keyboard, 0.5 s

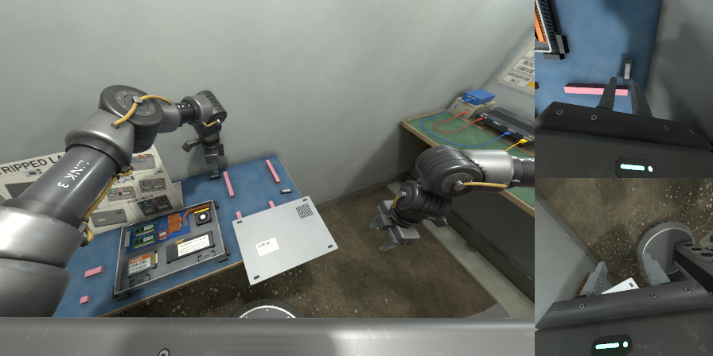R 346 557 229, 0 100 0, 5 0 -100, 62. L -221 575 533, -8 100 -3, -19 1 98, 25. Base. Head 0 50. Camera 644, 0 77 64, 100 0 0

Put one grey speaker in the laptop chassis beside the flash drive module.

R> d1 r1 s5 L> a1 f17 w5 j1 B -1 0 0.0
